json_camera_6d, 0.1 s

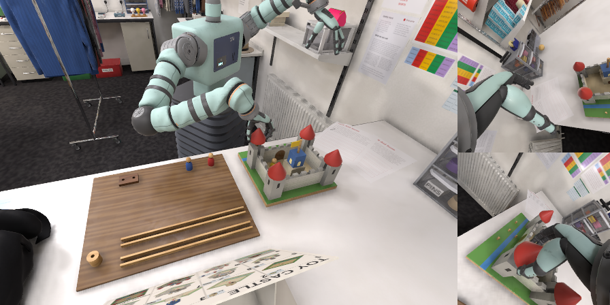R 104 -56 783, -3 76 65, 95 -18 26, 49, tips 12 5 104, 17 67 105, 3 67 105. L 314 -349 754, -3 76 65, -82 -39 42, 81, tips 13 10 103, 18 -89 104, 3 -90 105. Base. Camera 1567, 4 -76 -65
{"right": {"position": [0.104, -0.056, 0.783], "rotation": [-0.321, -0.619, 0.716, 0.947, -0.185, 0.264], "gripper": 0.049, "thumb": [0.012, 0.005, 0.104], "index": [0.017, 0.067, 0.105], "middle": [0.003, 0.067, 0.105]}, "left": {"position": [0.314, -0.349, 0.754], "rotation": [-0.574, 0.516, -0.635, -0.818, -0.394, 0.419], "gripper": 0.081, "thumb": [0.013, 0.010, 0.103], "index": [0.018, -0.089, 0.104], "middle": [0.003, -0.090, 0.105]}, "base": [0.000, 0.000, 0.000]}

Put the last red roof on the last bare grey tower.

{"right": {"position": [0.103, -0.052, 0.788], "rotation": [-0.324, -0.619, 0.715, 0.946, -0.191, 0.264], "gripper": 0.035, "thumb": [0.012, 0.016, 0.104], "index": [0.017, 0.061, 0.105], "middle": [0.003, 0.062, 0.104]}, "left": {"position": [0.313, -0.349, 0.754], "rotation": [-0.575, 0.516, -0.635, -0.817, -0.395, 0.419], "gripper": 0.081, "thumb": [0.013, 0.010, 0.103], "index": [0.018, -0.089, 0.104], "middle": [0.003, -0.090, 0.105]}, "base": [0.000, 0.000, 0.000]}
